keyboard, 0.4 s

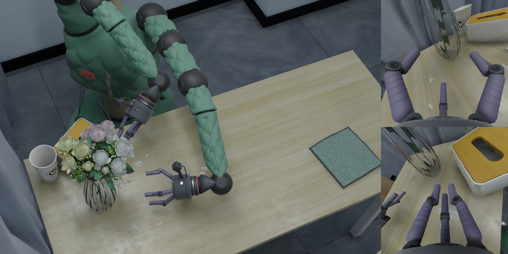R -145 1583 958, -50 44 -74, -84 -7 53, 20. L -50 1584 774, -99 14 -7, -9 -16 98, 102. Camera 1681, 5 84 54, 100 -6 0

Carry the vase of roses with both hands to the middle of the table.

R> a48 f7 s54 i1 l1 L> a43 f8 s6 e1
